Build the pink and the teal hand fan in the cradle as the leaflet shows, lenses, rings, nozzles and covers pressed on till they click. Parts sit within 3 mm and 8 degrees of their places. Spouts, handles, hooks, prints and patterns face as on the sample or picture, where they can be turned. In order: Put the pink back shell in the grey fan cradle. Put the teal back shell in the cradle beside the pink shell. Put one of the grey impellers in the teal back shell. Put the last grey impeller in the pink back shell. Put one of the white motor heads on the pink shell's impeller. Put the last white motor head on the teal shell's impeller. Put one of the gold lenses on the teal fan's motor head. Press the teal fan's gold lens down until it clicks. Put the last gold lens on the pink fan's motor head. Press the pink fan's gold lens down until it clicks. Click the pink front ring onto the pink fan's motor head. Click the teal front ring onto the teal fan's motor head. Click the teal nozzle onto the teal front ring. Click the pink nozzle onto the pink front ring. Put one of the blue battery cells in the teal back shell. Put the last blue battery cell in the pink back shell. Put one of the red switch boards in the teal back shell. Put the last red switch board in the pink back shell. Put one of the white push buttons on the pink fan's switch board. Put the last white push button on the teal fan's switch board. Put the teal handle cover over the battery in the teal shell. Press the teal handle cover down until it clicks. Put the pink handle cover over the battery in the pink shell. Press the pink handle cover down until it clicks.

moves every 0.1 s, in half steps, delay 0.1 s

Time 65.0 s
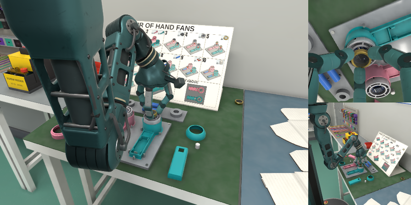C531 R499585382500600500404500471025t500482652i519511652m481511652e474565323

Ri486496494m510496496
Ri486496494m510496496
Ri486496494m510496496
Ri486496494m510496496
Ri487496494m509496496
Rt500504498i493498497m505498498
Rt500499500i500500501m500500501
Ri501500500m499501500
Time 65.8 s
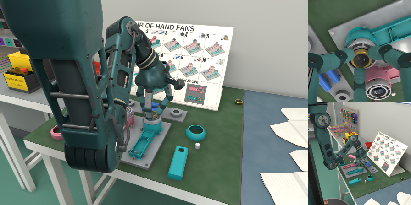C531 R499586382500600500404500471025t500482652i520511652m481511652e474565322

R500498500t500499500i501501500m498501500
Rt500498499i502501499m498501499
Rt500497500i503502500m497502500
Rt500496500m498501500
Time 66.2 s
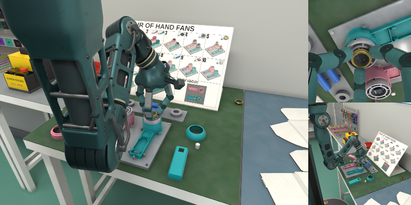C531 R499586382500600500404500471030t500480652i521512652m479512652e474565322

Rt500495500i501500500m499500500
hold
Rt500498500
hold
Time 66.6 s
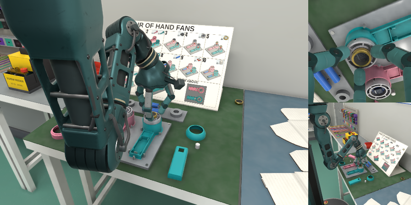C531 R499586382500600500404500471036t500475652i523514652m477513652e474565322

hold
R500490500t500502500i497499500m502499500
R500480500t500508500i493496500m507496500
R500484500t500511500i490494500m510494500
R498492499t500511500i490494500m510494500
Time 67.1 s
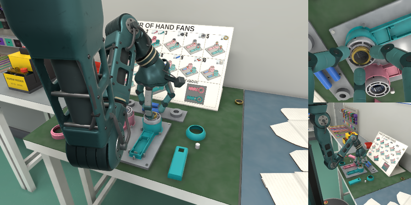C531 R499584382500600500404500471034t500475652i522513652m478513652e474565324

R496498498t500503499i495497498m505497498
Rt500513494i483490490m517490490
R498502499t500503500i497499500m502499500
R500506500t500509496i489494494m511494494
